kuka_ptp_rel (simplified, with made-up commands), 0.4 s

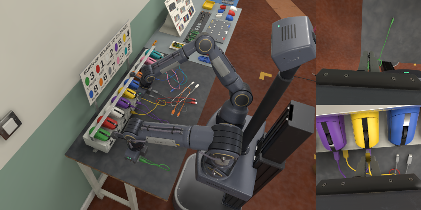R joints -11 48 8 82 -40 48 40, 589 -77 104, 25 1 -97, 1 -100 -1, 11. L joints -10 6 -21 99 -19 72 -5, 395 339 247, 0 1 -100, 0 -100 -1, 3. Torso joints 498. Base. Camera 156 714 1187, 23 -57 -79, -92 -40 2

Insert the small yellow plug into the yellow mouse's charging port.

R: PTP_REL {A1 0.35, A2 1.03, A3 0.22, A4 -2.24, A5 0.38, A6 0.94, A7 -1.16}
R: GRIP(0.0)
L: PTP_REL {A1 0.02, A2 0.11, A3 0.00, A4 -0.08, A5 0.04, A6 0.00, A7 -0.02}
L: GRIP(0.0)
